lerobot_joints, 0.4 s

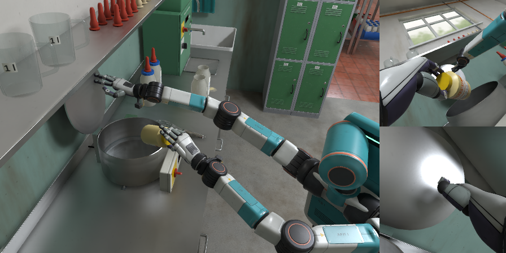R joints -34 112 50 38 -121 26 -143, 568 -861 290, 46 -56 -68, 43 -53 73, 40, tips 53 87 65, 25 133 101, 5 151 94, -16 135 101, -36 117 86. L joints 101 -23 -78 60 -21 -7 105, 479 -488 256, 22 -89 -41, -10 39 -91, 43, tips 5 -32 124, 22 -90 122, 3 -91 123, -14 -123 110, -33 -111 92. Torso joints 251. Camera 975 303 993, -48 -66 -58, -82 57 3
{"right_j1.pos": -34.4, "right_j2.pos": 112.2, "right_j3.pos": 50.3, "right_j4.pos": 37.6, "right_j5.pos": -121.1, "right_j6.pos": 26.1, "right_j7.pos": -143.0, "right_grip.pos": 43, "right_thumb_x.pos": 52.5, "right_thumb_y.pos": 87.0, "right_thumb_z.pos": 65.0, "right_index_x.pos": 24.9, "right_index_y.pos": 132.7, "right_index_z.pos": 100.9, "right_middle_x.pos": 5.3, "right_middle_y.pos": 151.2, "right_middle_z.pos": 94.1, "right_ring_x.pos": -16.4, "right_ring_y.pos": 134.5, "right_ring_z.pos": 100.9, "right_little_x.pos": -36.1, "right_little_y.pos": 116.8, "right_little_z.pos": 85.7, "left_j1.pos": 101.2, "left_j2.pos": -23.2, "left_j3.pos": -77.5, "left_j4.pos": 60.4, "left_j5.pos": -21.1, "left_j6.pos": -7.5, "left_j7.pos": 105.0, "left_grip.pos": 47, "left_thumb_x.pos": 4.8, "left_thumb_y.pos": -32.1, "left_thumb_z.pos": 123.5, "left_index_x.pos": 22.1, "left_index_y.pos": -90.1, "left_index_z.pos": 122.3, "left_middle_x.pos": 3.4, "left_middle_y.pos": -91.0, "left_middle_z.pos": 123.4, "left_ring_x.pos": -14.4, "left_ring_y.pos": -123.2, "left_ring_z.pos": 110.2, "left_little_x.pos": -32.8, "left_little_y.pos": -110.8, "left_little_z.pos": 91.9, "t1.pos": 251.0}

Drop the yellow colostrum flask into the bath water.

{"right_j1.pos": -34.6, "right_j2.pos": 112.6, "right_j3.pos": 50.5, "right_j4.pos": 36.9, "right_j5.pos": -117.9, "right_j6.pos": 27.2, "right_j7.pos": -146.3, "right_grip.pos": 41, "right_thumb_x.pos": 51.6, "right_thumb_y.pos": 87.0, "right_thumb_z.pos": 64.5, "right_index_x.pos": 24.9, "right_index_y.pos": 132.4, "right_index_z.pos": 100.4, "right_middle_x.pos": 0.8, "right_middle_y.pos": 147.3, "right_middle_z.pos": 99.8, "right_ring_x.pos": -16.5, "right_ring_y.pos": 134.9, "right_ring_z.pos": 101.0, "right_little_x.pos": -36.2, "right_little_y.pos": 116.7, "right_little_z.pos": 86.1, "left_j1.pos": 98.6, "left_j2.pos": -23.5, "left_j3.pos": -78.8, "left_j4.pos": 60.4, "left_j5.pos": -39.5, "left_j6.pos": -8.5, "left_j7.pos": 121.6, "left_grip.pos": 31, "left_thumb_x.pos": 13.7, "left_thumb_y.pos": -67.5, "left_thumb_z.pos": 109.4, "left_index_x.pos": 20.6, "left_index_y.pos": -74.1, "left_index_z.pos": 123.2, "left_middle_x.pos": 3.9, "left_middle_y.pos": -74.1, "left_middle_z.pos": 121.5, "left_ring_x.pos": -14.3, "left_ring_y.pos": -122.5, "left_ring_z.pos": 109.9, "left_little_x.pos": -32.3, "left_little_y.pos": -110.2, "left_little_z.pos": 92.2, "t1.pos": 250.7}
